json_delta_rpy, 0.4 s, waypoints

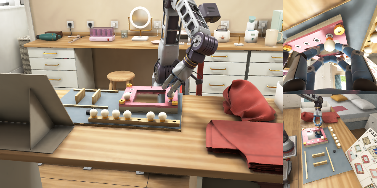R 705 31 901, -19 -53 -83, 94 -34 1, 24, tips 18 -20 146, 18 20 146, -18 6 142, -18 -5 142. Base. Camera 1786 86 1314, -92 -15 -37, -15 99 -2

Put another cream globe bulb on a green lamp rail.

{"arm": {"position": {"x": 0.1, "y": 0.0, "z": -7.6}, "rotation": {"roll": -0.3, "pitch": 0.3, "yaw": 0.0}, "grip": 0.07, "thumb": {"thumb_x": 0.1, "thumb_y": 17.8, "thumb_z": -7.3}, "index": {"index_x": 0.0, "index_y": -25.7, "index_z": -10.5}, "middle": {"middle_x": 0.0, "middle_y": -9.9, "middle_z": -4.7}, "ring": {"ring_x": 0.0, "ring_y": 10.0, "ring_z": -4.8}}, "base": {"forward": 0.0, "left": -0.5, "turn_left": 0.0}}
